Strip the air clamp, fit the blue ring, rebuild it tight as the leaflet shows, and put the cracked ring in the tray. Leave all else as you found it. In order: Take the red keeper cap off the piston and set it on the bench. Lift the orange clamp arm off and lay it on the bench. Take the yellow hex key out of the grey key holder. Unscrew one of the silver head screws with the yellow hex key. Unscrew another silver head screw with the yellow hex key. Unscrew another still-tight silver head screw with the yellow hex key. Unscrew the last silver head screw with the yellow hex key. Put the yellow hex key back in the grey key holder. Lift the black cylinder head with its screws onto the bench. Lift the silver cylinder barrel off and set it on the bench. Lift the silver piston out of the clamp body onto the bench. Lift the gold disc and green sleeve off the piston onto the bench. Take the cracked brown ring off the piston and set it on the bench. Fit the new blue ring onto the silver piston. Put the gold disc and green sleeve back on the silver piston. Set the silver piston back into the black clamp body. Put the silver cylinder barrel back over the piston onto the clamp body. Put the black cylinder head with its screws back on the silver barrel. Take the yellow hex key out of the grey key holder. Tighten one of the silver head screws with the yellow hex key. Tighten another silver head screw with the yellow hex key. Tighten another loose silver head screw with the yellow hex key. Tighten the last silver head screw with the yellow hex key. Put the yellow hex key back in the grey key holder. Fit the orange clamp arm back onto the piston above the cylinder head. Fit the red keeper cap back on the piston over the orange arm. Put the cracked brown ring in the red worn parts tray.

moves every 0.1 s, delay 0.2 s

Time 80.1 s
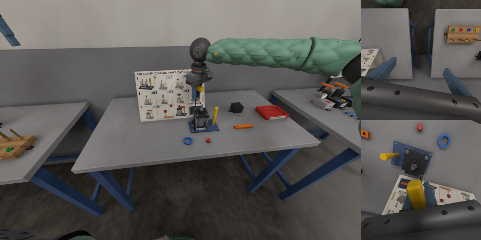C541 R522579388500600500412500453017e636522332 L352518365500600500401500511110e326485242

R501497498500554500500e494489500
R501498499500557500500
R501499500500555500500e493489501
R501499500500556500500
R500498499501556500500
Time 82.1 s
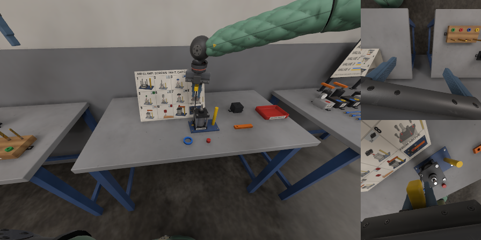C541 R522579388500600501591500458017e624484321 L352518365500600500401500511110e326484243

R501499499500561500500
R501498499500555500500
R501498499500542500500e479483497
R501500499500525500500
R501504499500512500500
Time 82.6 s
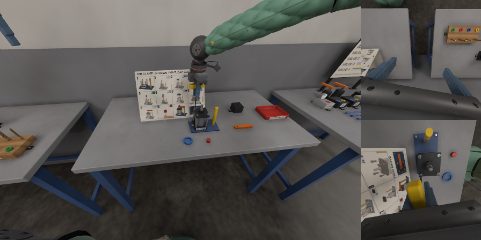C541 R522579388500600500515500401017e614472317 L352518365500600500401500511110e326484243

R502505498
R502503498
hold
hold
R501499499500475500500
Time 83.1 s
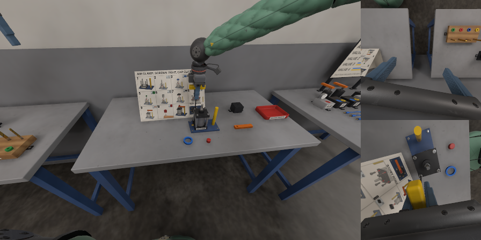C541 R522580388500600500504500400017e613471316 L352518365500600500401500511110e326484243

R501499499500450500500
R501499499499440500500e518533517
R501499499499439500500
R501499499500440501500e513530515
R501499499500441501500
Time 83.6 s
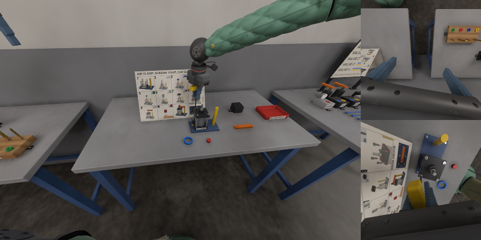C541 R522580388501600500581499442017e621482321 L352518365500600500401500511110e326484243

R500499499500440500500
R500499499500441500500e507527512
R500499499500442501500
R500499499500441501500e508526510
R500499499500443501500
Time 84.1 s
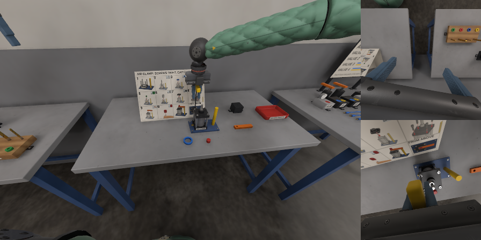C541 R522580388501600500590499545017e628494325 L352518365500600500401500511110e326485243

R500499499500442501500e505523509
R500500499500442502500
R500500499500442501500e504522508
R500499499500442501500
R500499499499442501500e502521508
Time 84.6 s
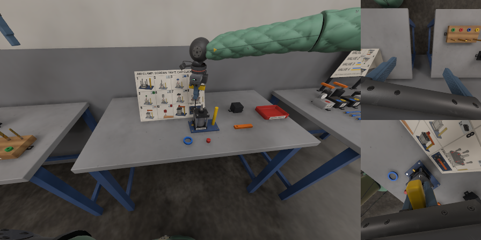C541 R522580388501600500515500599017e632504328 L352518365500600500401500511110e326485243

R500499498499441501500
R500499498500442501500e502519507
R500499498500444501500
R500499498499444501500e500518507
R500499498499445501500
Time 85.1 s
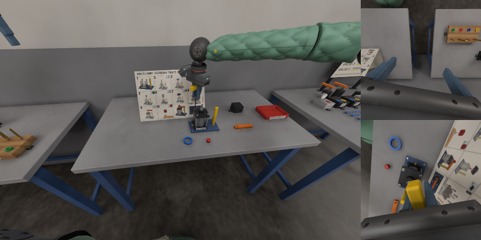C541 R522580388501600501415500553017e634513330 L352518365500600500401500511110e326485243

R500500498499445500500e499517507
R501500498499444500500
R501500498499445500500e498515506
R501499499499444500500
R501497499500465500500
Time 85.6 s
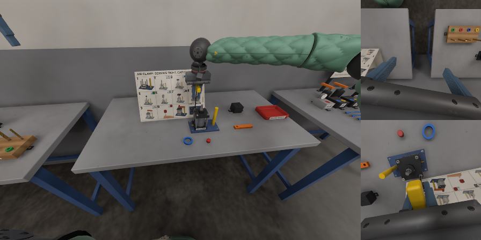C541 R522580388500600501406500465017e636521331 L352518365500600500401500511110e326485243

R501492498500496500500
R501491497500525500500e495491501
R501493495500545500500e496487499
R501497494500554500500e496488499
R501498493500556500500e497488498
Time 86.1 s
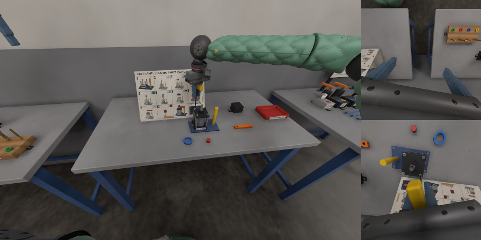C541 R522578387500600500405500470017e636519331 L352518365500600500401500511110e326485242

R501498494500557501500e496488498
R502497494500557501500e496488498
R502498493500557500500e495486498
R502498493500557500500e494486498
R501498493500558500500e494487498
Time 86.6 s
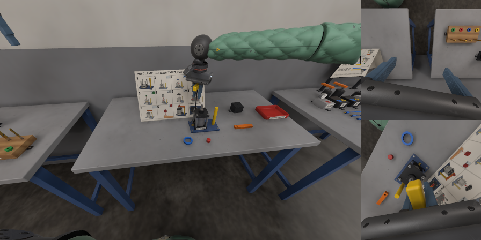C541 R522578384500600500433500574017e635511328 L352518365500600500401500511110e326484243

R501498494500557500500e494486498
R501498494501557500500e493484498
R502498494501556500500e493484497
R502499493500557500500e492484497
R502499494500558500500e491483497
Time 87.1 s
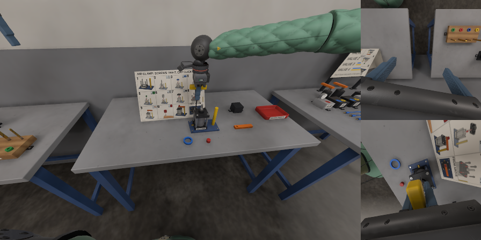C541 R523578382500600500520500598017e634502325 L352518365500600500401500511110e326485243

R502498494500557500500e491482496
R502499494500558500500e490481496
R502499494501556500500e490482496
R502498494501558500500e488480495
R502499493500557500500e487479495
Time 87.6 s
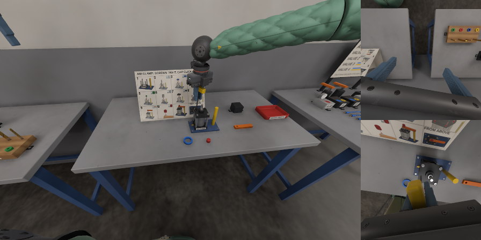C541 R523578379500600500595500531017e631491321 L352518365500600500401500511110e326485243

R501499493500557501500e485478494
R501499493500556500500e484477494
R502500493500557500500e482477494
R502499494500557500500e480475493
R502500494500557500500
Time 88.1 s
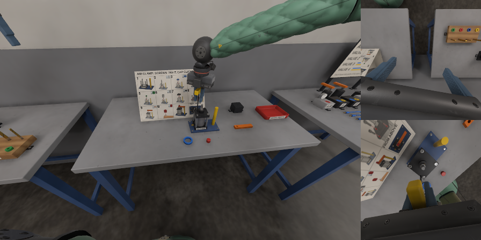C541 R524579376500600500575500433017e625477315 L352518365500600500401500511110e326485243

R502500493500558500500
R501500493500557500500
R501499495500543500500
R501498497500521500500
hold
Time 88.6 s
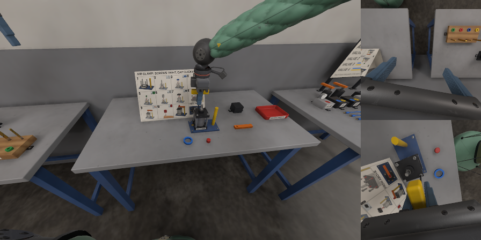C541 R524579374500600500487500401017e615464309 L352518366500600500401500511110e326484243

hold
hold
hold
R500500499500507500500
R500501499500512500500
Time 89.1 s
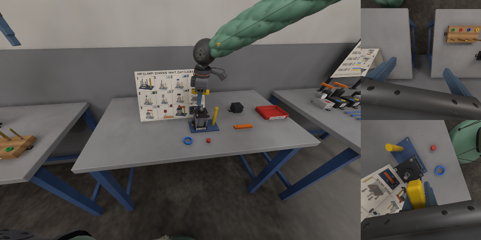C541 R524579373500600500482500402017e615463308 L352518366500600500401500511110e326484243

R501503499501509500500
R502505499501501500500
R502504499500482500500
R501502499499464500500
R501502499499456501500e517527516
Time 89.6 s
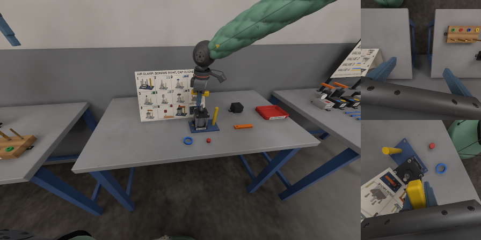C541 R524581374501600501481501402017e614463309 L352518366500600500401500511110e326484243

R501502499500455501500
R501500498500454500500
R501500499501453500500
R501500499500454500500
R501500499500456500500e510524513
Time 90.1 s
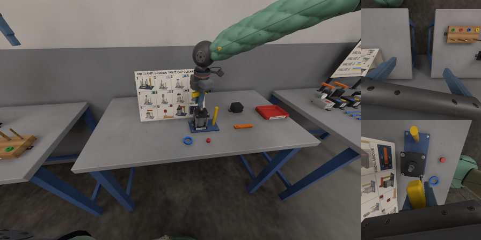C541 R524581374501600500559500419017e624475314 L352518366500600500401500511110e326484243

R501500499500472501500
hold
hold
hold
R500500499500476500500
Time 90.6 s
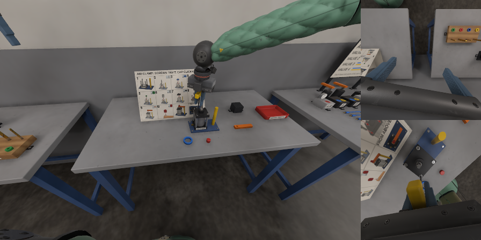C541 R524581374500600500586500450017e628481316 L352518366500600500401500511110e326484243

R500500499500452500500e508523512
R501500499500443501500
R501500499500442501500e510527512
R501500499500442501500
R500500499500443501500e507525511
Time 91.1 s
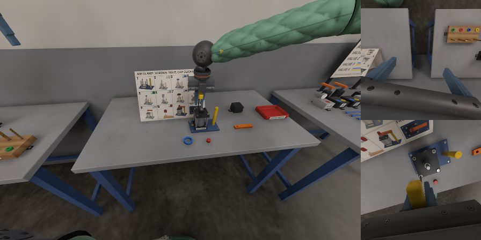C541 R524581374501600500597499523017e632490319 L352518366500600500401500511110e326484243

R500500499500443501500
R500500499500441501500e505524510
R500500499500441501500
R500500499500443501500e504524510
R500500499500441501500
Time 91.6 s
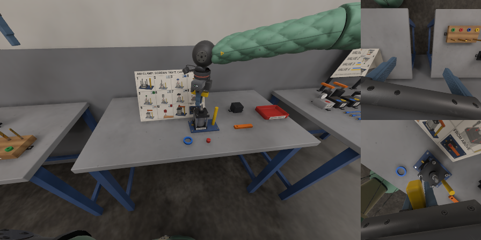C541 R524581374501600500529500596017e636500323 L352518366500600500401500511110e326484243

R500500499500442501500e503521508
R500500498500441501500
R500500498500441501500e501520508
R501500498499441501500
R501500499499442501500e501519507
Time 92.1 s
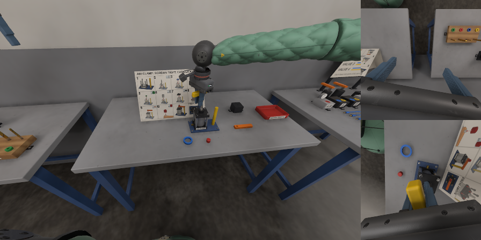C541 R524581374501600501430500571017e639510325 L352518366500600500401500511110e326484243

R501500498499441501500
R500500498500442500500e499517507
R500499498500441500500
R501499498499442500500e499517507
R501499499499449501500
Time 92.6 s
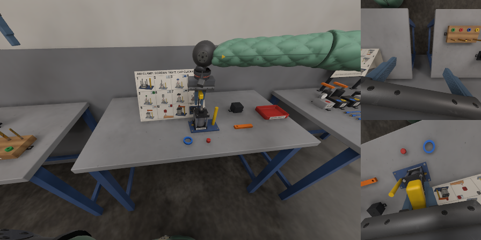C541 R524581374501600501404501473017e641518327 L352518365500600500401500511110e326484243

R501496498500481501500
R501492498500518500500e495493501
R500492498500541500500e493485500
R500495498500551500500e492487501
R501498499500555500500e493489501
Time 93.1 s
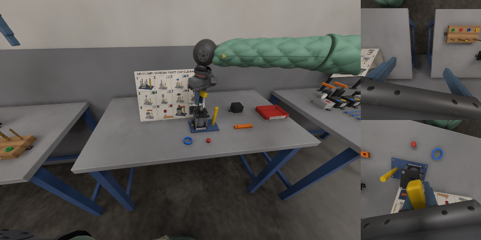C541 R524579373500600500407500462017e641518326 L352518365500600500401500511110e325485243

R501499500500556500500
R501499500500557501500e493488500
R501498499500555501500
R501498498500555500500e493486499
R501498498500556500500
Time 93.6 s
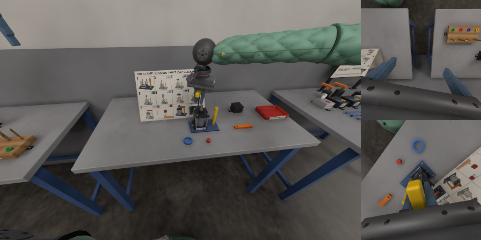C541 R524579373500600500420500559017e640510325 L352518365500600500401500511110e326484243

R501498499501558500500e492484499
R501498499501559500500
R501499499500558500500e491482498
R501499499500558501500
R501498499500559500500e490481497
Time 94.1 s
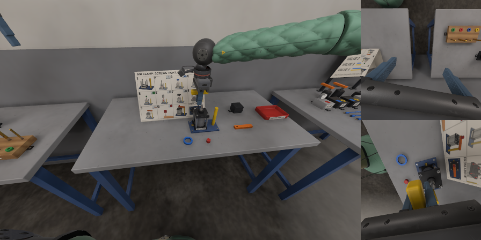C541 R524580373500600500511500599017e637501322 L352518365500600500401500511110e326485243

R501498499500558500500
R501498499500557500500e487480497
R501499499500558500500
R501498499501559500500
R501498499501559500500e484478496
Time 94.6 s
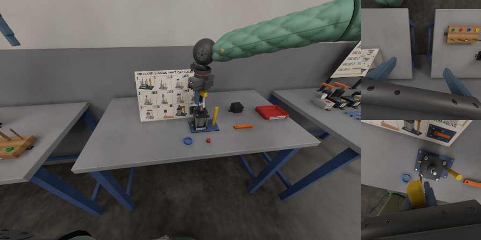C541 R524579374500600500593500538017e633490319 L352518365500600500401500511110e326485243

R501498498500559500500
R501498498500559500500e480476496
R501498499500561500500
R501498499500560500500e477474494
R501499499500561500500
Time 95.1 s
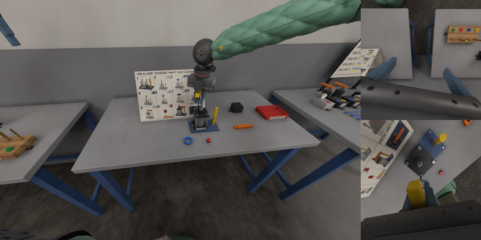C541 R524580374500600500577500436017e626477314 L352518366500600500401500511110e326485243

R501498499500549500500
R501498498500533500500
R501502498500517500500
R502506499
hold
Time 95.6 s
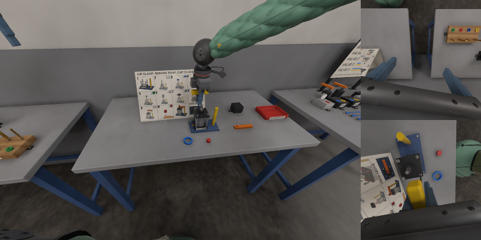C541 R524581374500600500510500401017e618466310 L352518366500600500401500511110e326484243

R501501499500500500500
hold
hold
R501500498500475500500
R501500499500450500500e517528515
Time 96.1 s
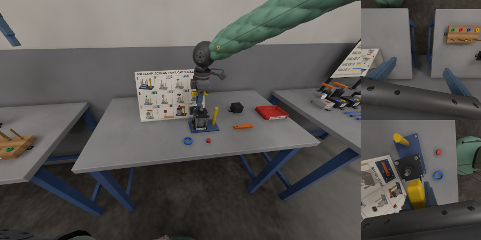C541 R524581374500600500510500400017e617467311 L352518366500600500401500511110e326485243

R501500499499439501500
R501499499499438501500e519534516
R501499499500440501500
R501500499501439501500e513530514
R500500499501440500500
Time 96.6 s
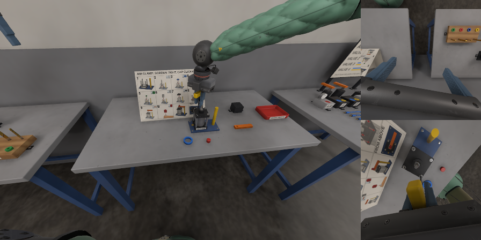C541 R524581373500600500589499455017e627480316 L352518366500600500401500511110e326484243

R500500499500441500500
R500499499500441501500e509527512
R501499499500441501500
R500499499500441501500
R500500499500441501500e506525511
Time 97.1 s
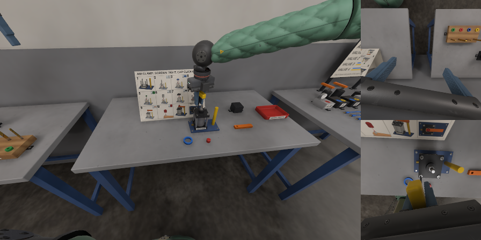C541 R524581373501600500574499567017e634493320 L352518366500600500401500511110e326484243

R500500499500442501500
R500499499500441501500e504523509
R500499499500442501500
R500499499500441501500e502522509
R500499498500441501500
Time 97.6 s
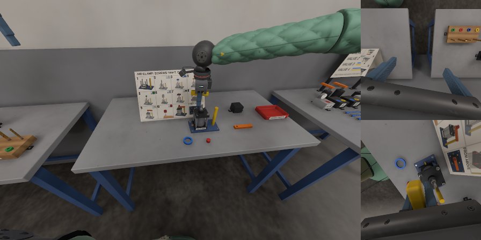C541 R524581374501600500489500599017e638504323 L352518366500600500401500511110e326484243

R500499498500443501500e501519508
R500500498500444501500
R500500498499445500500e500519508
R500500498499445500500
R501499498499444501500e499518507
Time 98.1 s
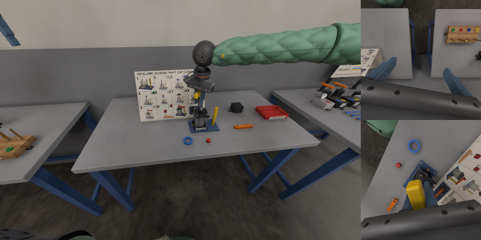C541 R524581373501600501408500540017e640512326 L352518365500600500401500511110e326485243

R501499498499444501500
R501499498499444501500e499516506
R501499498500444500500
R500497498
R500493498500505500500
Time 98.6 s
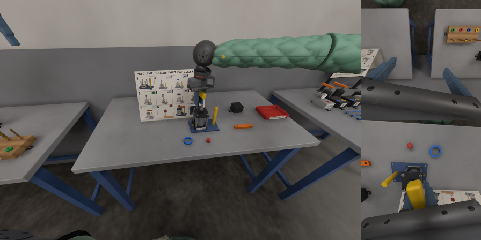C541 R524581373500600501418500442017e642520327 L352518365500600500401500511110e326485243

R500492499499534500500e494489501
R501494499500549500500e494486500
R501497499500555500500e494487500
R501498499500555501500
R501499499500556501500e495488499
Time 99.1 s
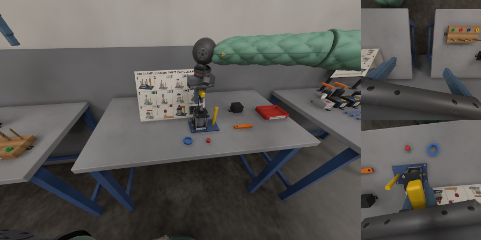C541 R524579373501600500400501494017e641515326 L352518365500600500401500511110e326485243

R501499499500557500500
R501498499500558500500e492484499
R501498499501559500500
R501498499501559500500e493484498
R501498499500558501500
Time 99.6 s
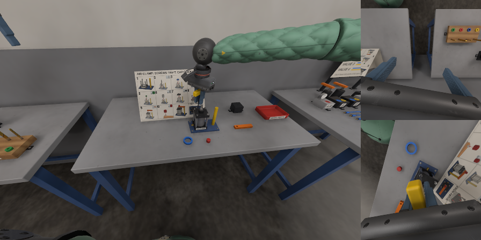C541 R524579373500600500445500583017e639507324 L352518365500600500401500511110e326485243

R501499499500559501500e491483498
R501499499500558500500
R500498499500559500500e488481498
R501498499500559500500
R501498499500559500500e488480497
